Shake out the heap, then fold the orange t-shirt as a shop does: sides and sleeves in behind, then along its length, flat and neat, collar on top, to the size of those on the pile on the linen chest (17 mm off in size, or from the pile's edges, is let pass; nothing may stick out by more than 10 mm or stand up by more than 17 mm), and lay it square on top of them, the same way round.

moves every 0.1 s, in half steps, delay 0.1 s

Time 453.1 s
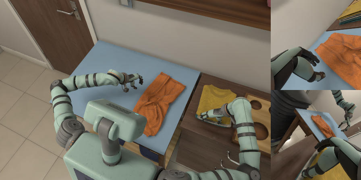C556 R572768371500600500404500529066t513500605i518578605m503579605e586735296 L479762429521598497429513430028t513481604i518440606m503440605e379727407

R494494487500500502500t499502500i500496500m500497500
R487488478500502502500t499508500i500491500m500492500
R485478478500506500500t500511500i500487500m500488500
R486466484500508500500t500511500i500487500m500488500
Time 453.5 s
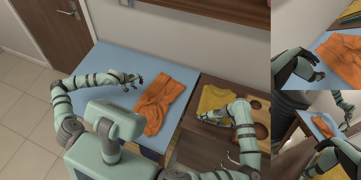C556 R570767369500600500405499530056t512504605i518572605m503574605e587734292 L479762429521598497429513430028t513481604i518440606m503440605e378727407

R485458492498514500500t500510500i500490500m500488500
R484456500498518502500t500510500i500495500m500495500
R483464510500524502500t500499500i500499500m500499500
R479476519502528502500t500504499i500495499m500497499
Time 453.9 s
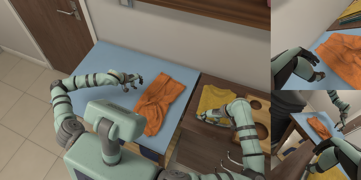C556 R567759367500600499408500539034t513515605i518561605m503562606e588730290 L479762429522598497429513430028t513481604i518440606m503440605e379727407

R476484527499530504500t500502500i500499500m500498500
R473486535499530504500t500503500i500499500m500499500
R470486540500530502500t501508499i500496500m500497500
R468488544502530502500t500502500i500500501m500499500
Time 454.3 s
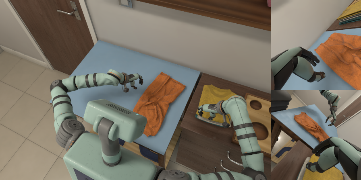C556 R562755375497600499421498561029t513518605i518559605m503560605e588729293 L479762429521598497429513430028t513481604i518440606m503440605e379727407

R467490548501530504500i500501500
R467492548499530504500m500501500
R469492548500532502500
R469494548502532502500t500499500i500501500
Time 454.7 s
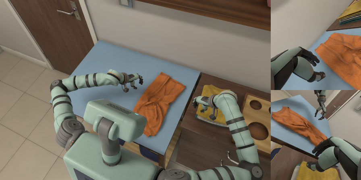C556 R556754384495600499435497576026t513520604i518559605m503559605e587729299 L479762429521598497429513430028t513481604i518440606m503440605e379727407

R474494545502530502500
R476496541502530502500
R478498541500530502500
R481500540500530502500
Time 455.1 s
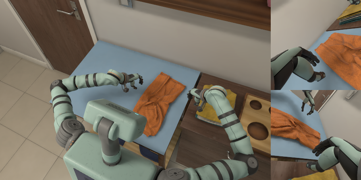C556 R550754395493600501455496589028t513519605i518560605m503560605e585729307 L479762429521598497429513430028t513481604i518440606m503440605e379727407

R483502540500532502500
R483504540500532502500
R485506538500530500500
R487508539500530500500
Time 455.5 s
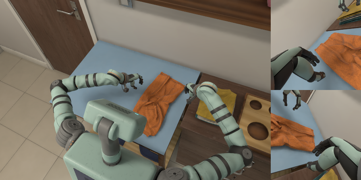C556 R545755406492600501480497598028t513519605i518560605m503560605e581729317 L479762429521598497429513430028t513481604i518440606m503440605e379727407

R486510541500530502500
R486512541500532502500e472514541
R489514539500532502500
R489518537500530502500
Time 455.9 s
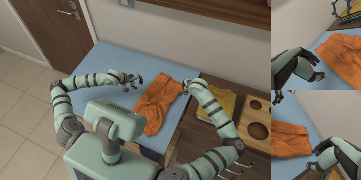C556 R543758414491600502501498600028t513519605i518560605m503560605e577730324 L479762429521598497429513430028t513481604i518440606m503440605e378727407

R491520537500530500500
R491520537500530500500
R492522533500530502500
R492524531500528502500
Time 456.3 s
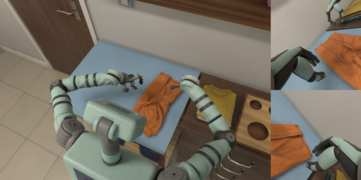C556 R541763423490600503524499597028t513519605i518560605m503560605e571732332 L479762429522598497429513430028t513481604i518440606m503440605e378727407

R494532529500524500500
R497538526500520498500
R498542518502514500500
R499540508502510500500
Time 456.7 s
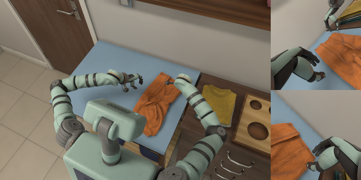C556 R540770430491599504542500591028t513519605i518560605m503560605e564734338 L479762429522598497429513430028t513481604i518440606m503440605e378727407

R498532502
R500524498
R501512496500502500500
hold
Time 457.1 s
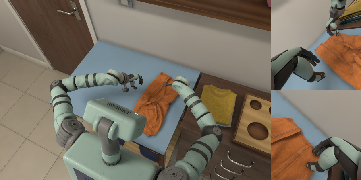C556 R539778432491599505546500589028t513519605i518560605m503560605e561738339 L479762429522598497429513430028t513481604i518440606m503440605e378727407

R498498498
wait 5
R501500496
hold
R500500498
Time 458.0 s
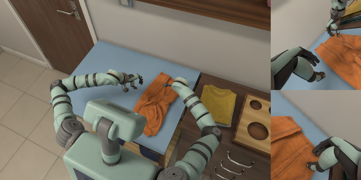C556 R539779432491599505547500588028t513519604i518560605m503560605e561738339 L479762429522598497429513430028t513481604i518440606m503440605e378727407

R500500500500498500500
R499500504500496500500
R499502508500494500500m500501501
R501500510500494500500
R501500510500494500500m500502501
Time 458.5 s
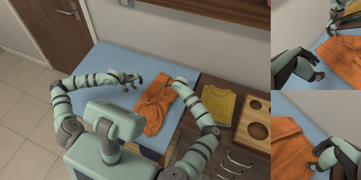C556 R539779433491599505544500590028t513519604i518560605m503558605e560738340 L479762429522598497429513430028t513481604i518440606m503440605e378727407

R501502510500494500500m500503501
R499502508502494500500
R499500508502494500500
R501500510500494500500t500501500m500504501
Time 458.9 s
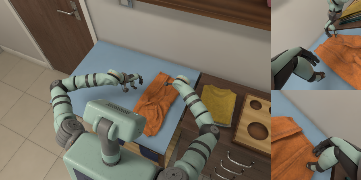C556 R539779436491599505540499592028t513518605i518560605m503558605e558738341 L479762429522598497429513430028t513481604i518440606m503440605e379727407

R500502512500494500500
R499502510500494500500
R499500510500494500500m500503502
R499500510500494500500
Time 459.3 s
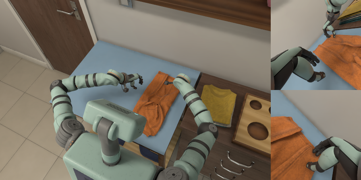C556 R539779438491599504536500593028t513518605i518560605m504560605e557737343 L479762429522598497429513430028t513481604i518440606m503440605e379727407

R499502510500494500500
R499502510500494500500
R498502512500494502500
R499502508500496502500t500501500m500504501
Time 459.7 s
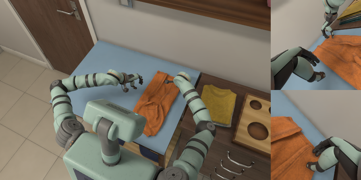C556 R539779441490599503531500595028t513519605i518560605m504559605e554736345 L479762429522598497429513430028t513481604i518440606m503440605e379727407

R500502502500498500500
hold
hold
R501490496502498500500 L502496502502502500500
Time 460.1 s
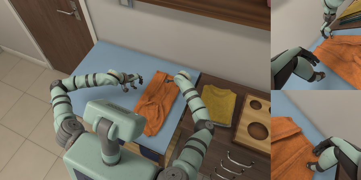C556 R538779442490599503530500595028t513519605i518560605m504559605e554736346 L479762429522598497429513430028t513481604i518440606m503440605e379727407

R501476492504494499500 L505494507
R502464488506492497500 L509492509502504502500
R498458486506490497500m500498499 L511490512502506502500
R499462480508486497500m500497499 L512492514502508502500
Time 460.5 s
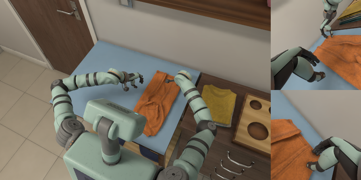C556 R539774441492599506525496597029t513519605i518560605m504563606e558734343 L480762432521598497427513433028t513481604i518440606m503440605e380727407

R497470475508480497500 L516496518503510504500
R496476471508474499500t500499500 L521496523501512504500
R494476467510472499500 L523498525501514506500
R491478462510472499500 L523496523501514506500
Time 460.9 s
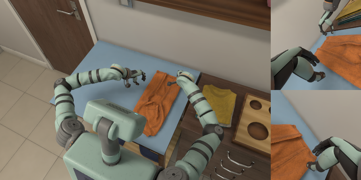C556 R538769437492599511512490599028t513519605i518560605m504560605e563735339 L483761436518598497423512438028t513481604i518440606m503440605e384727409

R487480460510472499500 L523496523501514506500
R487482458512470500500 L525496526501514506500
R485486458510470499500 L525496526501514506500
R483488459510472499500 L525498524501514506500
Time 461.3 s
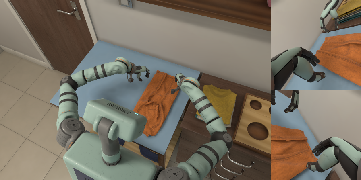C556 R535765429490598518490481598028t513519605i518560605m504560605e570737330 L488761442513599495416508447028t513481604i518440606m503440605e392726411

R483490461510472499500 L523498523503514506500
R481494463510470499500 L523496523503512504500
R478496465510470499500 L525496522501512506500
R474496470508472503500 L530498518501512506500
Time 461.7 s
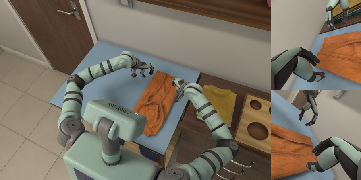C556 R531763421487596523468474591028t513519605i518560605m504560605e575738323 L494761448507600495410504456028t513481604i518440606m503440605e401726413

R467498473507472505500 L534500515503512506500
R461502477507470505500 L543502514503512506500
R454502480507470505500 L547504510503512506500
R450504485507470505500 L550506507503510506500
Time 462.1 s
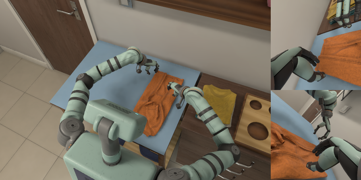C556 R523763415478594526448466578028t513519605i518560605m504560605e575742320 L503762452501600495406499467028t513481604i518440606m503440605e418725413

R447504489507470505500 L550508503503510506500
R444504493507470505500 L546510500503512506500
R446506495508470503500 L542510500501512504500
R450510499508470503500 L533514498501512504500
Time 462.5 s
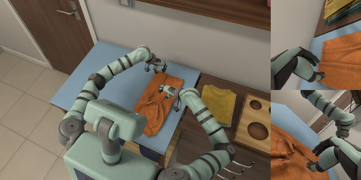C556 R512765413470592525434461564028t513519605i518560605m504560605e571746323 L513764453496600497404495474028t513481604i518440606m503440605e430725411

R453512506507472505500 L523516497503510506500
R456518510505482505500 L510520497503506506500
R464524511503490504500 L503526496501504506500
R472530510503496504500 L499530496499502506500
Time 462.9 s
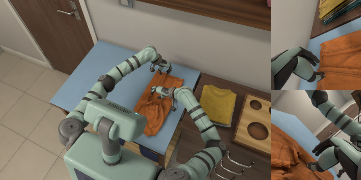C556 R502768414462590524425456549028t513519605i518560605m504560605e564751328 L518769454491600498402491481028t513481604i518440606m503440605e441724407

R479534509 L499532496
R485530506 L499528496502500502500
R492522501 L497522496
R496510499 L495512495
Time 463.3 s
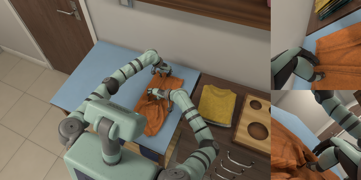C556 R497776417460588524425453546028t513519605i518560605m504560605e559755330 L519776454488599498402488482028t513481604i518440606m503440605e446726404

hold
R498498498
hold
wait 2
L495494493
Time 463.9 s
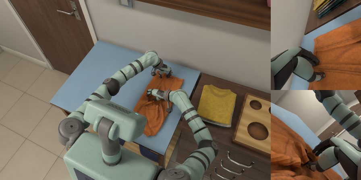C556 R497777417460588524425453547028t513519604i518560605m504560605e558756330 L518778454488599498402488482028t513481604i518440606m503440605e446727404

L493494493
hold
hold
hold
